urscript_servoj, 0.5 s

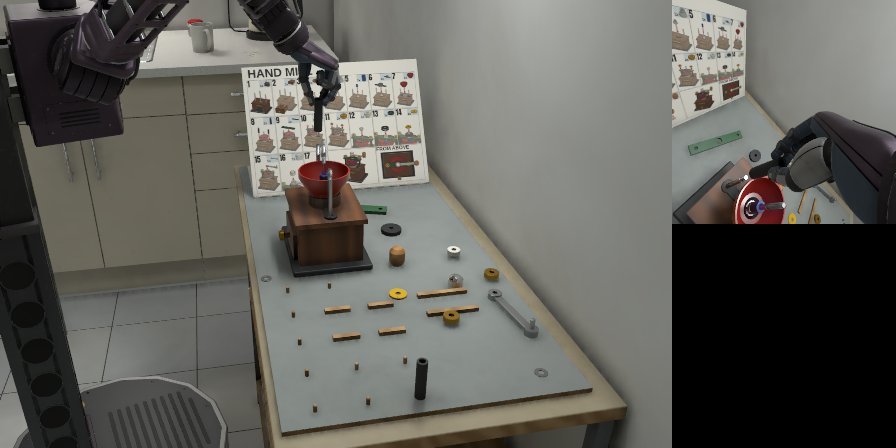R joints -26 135 28 129 78 -49 82, 454 -197 298, -1 1 -100, 100 -9 -1, 7, tips 12 28 105, 20 47 105, 5 49 106, -8 36 47, -18 35 43. Torso joints 682. Base. Camera -45 -1274 656, 39 79 -46, 90 -45 0
servoj([-0.4487, 2.3503, 0.4865, 2.2492, 1.3624, -0.8575, 1.4351])
rq_move(231)
set_thumb([0.012, 0.028, 0.105])
set_index([0.020, 0.047, 0.105])
set_middle([0.005, 0.049, 0.106])
set_ring([-0.008, 0.036, 0.047])
set_little([-0.018, 0.035, 0.043])
set_torso([0.682])
set_base([0.000, 0.000, 0.0000])

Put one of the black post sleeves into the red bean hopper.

servoj([-0.4847, 2.3467, 0.4823, 2.2611, 1.2974, -0.8463, 1.4871])
rq_move(255)
set_thumb([0.012, 0.039, 0.101])
set_index([0.019, 0.042, 0.103])
set_middle([0.005, 0.042, 0.103])
